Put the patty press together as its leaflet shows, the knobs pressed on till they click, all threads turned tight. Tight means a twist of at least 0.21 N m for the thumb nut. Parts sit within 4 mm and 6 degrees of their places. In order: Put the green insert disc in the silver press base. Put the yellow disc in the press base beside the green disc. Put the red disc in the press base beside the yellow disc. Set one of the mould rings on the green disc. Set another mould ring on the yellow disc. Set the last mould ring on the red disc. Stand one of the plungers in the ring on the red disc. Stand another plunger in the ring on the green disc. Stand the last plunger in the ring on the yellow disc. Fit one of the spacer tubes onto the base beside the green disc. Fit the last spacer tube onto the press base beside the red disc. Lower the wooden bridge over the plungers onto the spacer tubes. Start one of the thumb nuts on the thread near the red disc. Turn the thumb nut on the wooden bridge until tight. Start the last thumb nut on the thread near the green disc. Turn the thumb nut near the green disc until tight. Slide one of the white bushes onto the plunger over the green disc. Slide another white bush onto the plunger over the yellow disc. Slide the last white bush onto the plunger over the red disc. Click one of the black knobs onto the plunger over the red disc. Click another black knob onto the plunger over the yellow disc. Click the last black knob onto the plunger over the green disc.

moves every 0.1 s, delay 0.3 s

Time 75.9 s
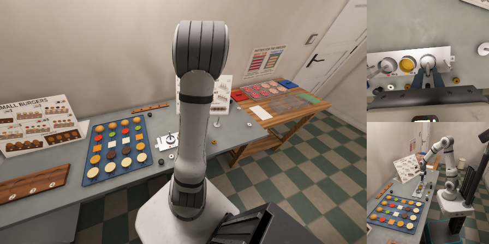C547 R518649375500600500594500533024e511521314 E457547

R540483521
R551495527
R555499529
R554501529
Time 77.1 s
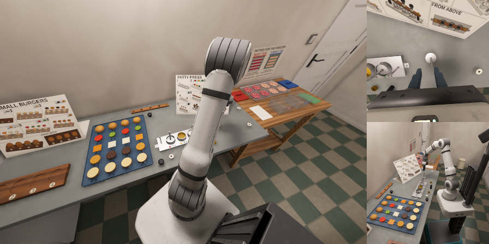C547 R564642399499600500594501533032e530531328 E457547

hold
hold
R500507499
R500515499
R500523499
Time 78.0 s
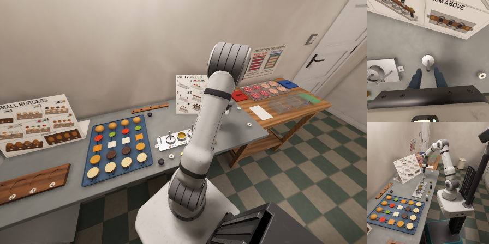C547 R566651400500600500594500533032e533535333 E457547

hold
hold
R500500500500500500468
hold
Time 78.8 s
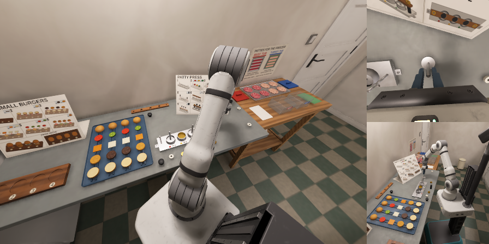C547 R566657400500600500594500533016e535537336 E457547

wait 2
R500489500
R499477498
R491467489
R481465476
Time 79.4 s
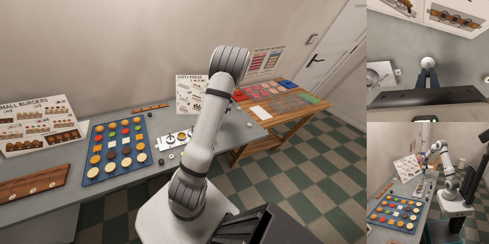C547 R566657400500600500594501533009e535537336 E457547

R470471462
R462479453
R459487449
R458489448
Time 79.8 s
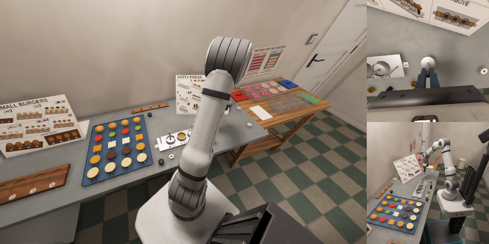C547 R561644394500600500594500533009e530531328 E457547

R457489448
R455489450
R450490457
R444492469
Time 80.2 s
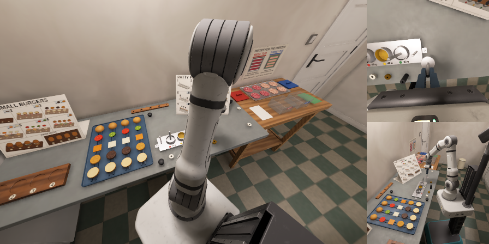C547 R544639373500600500594500533009e519521309 E457547

R440495491
R439499512
R442503527
R449506531
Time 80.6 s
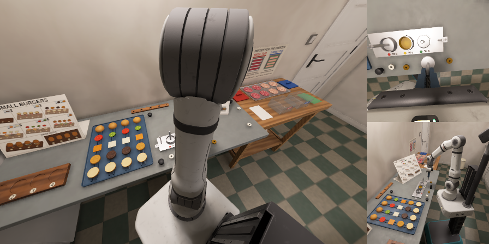C547 R523635358501600500594499533009e509516290 E457547

R467512522
R486517511
R497514503
hold
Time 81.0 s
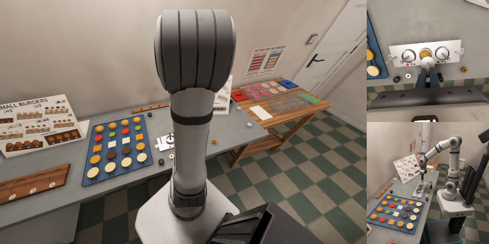C547 R502636368501600500594500533009e506516295 E457547

hold
hold
hold
R501506501
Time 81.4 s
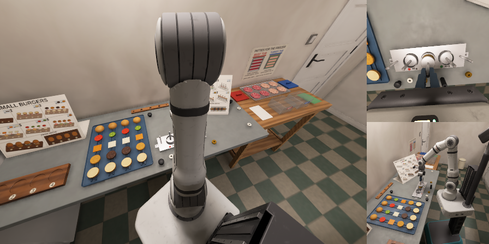C547 R500641369500600500594500533009e505518302 E457547

R501513501
R501515501
R501513501
R501512500
R500513500
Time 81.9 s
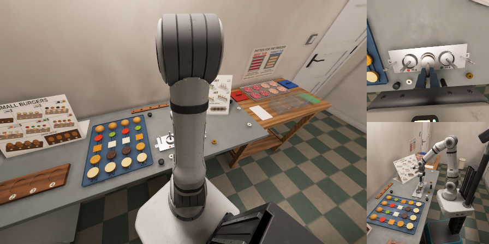C547 R500644369500600500594500533009e505518304 E457547

R500512500
R500509500
R500505500
hold
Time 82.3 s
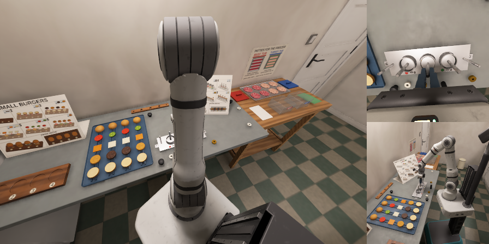C547 R500649369500600500594500533009e505519308 E457547

hold
R500501500500500500515
hold
hold
hold
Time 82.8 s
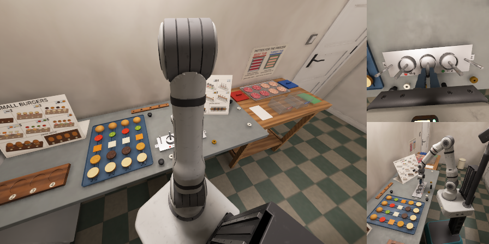C547 R500651369500600500594500533009e505520311 E457547

hold
hold
R500493500
R500483500
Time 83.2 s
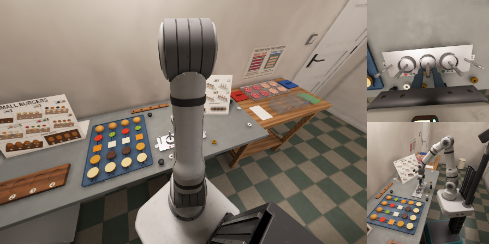C547 R500651369500600500594500533024e505520311 E457547

R508474492499500499500
R522471479496500498500
R536478466493500498518
R546491457491499497500
R546509457491500496500
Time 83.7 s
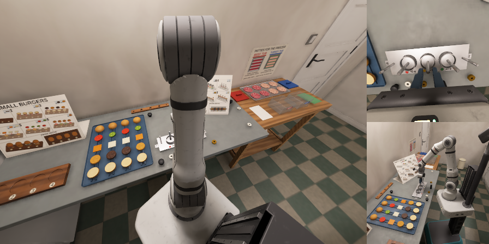C547 R501646368500600499594500533024e505519305 E457547

R539526463492500497500
R528534474493500498500
R517531485
R508521493498500498500
